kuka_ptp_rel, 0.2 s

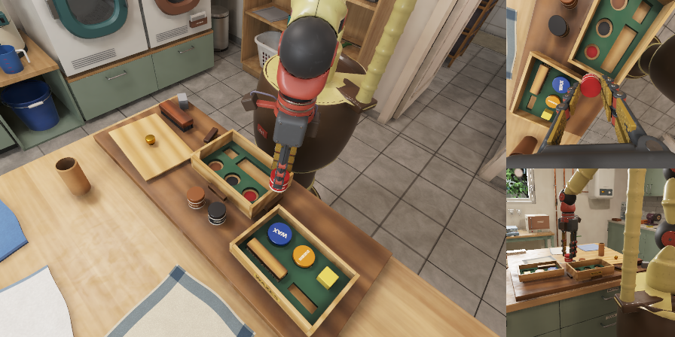R joints -42 1 32 101 1 46 -93, 397 330 1034, -1 1 -100, -71 -70 0, 40. Torso joints 254. Camera 693 616 1505, -40 -52 -76, -84 53 8

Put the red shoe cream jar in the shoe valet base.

PTP_REL {A1 4.37, A2 0.40, A3 0.66, A4 0.24, A5 0.40, A6 -1.55, A7 -12.91}
GRIP(31.4)
